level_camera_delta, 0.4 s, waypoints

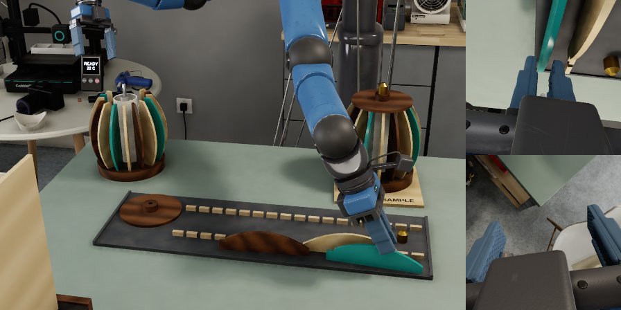R -378 521 1728, 14 85 -51, -66 -31 -69, 94. L 260 671 1014, 43 89 -13, 30 0 96, 17. Base. Camera 1593, -1 43 90, 100 2 0

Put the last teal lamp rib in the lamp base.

R500500500 L500515500 B500500500
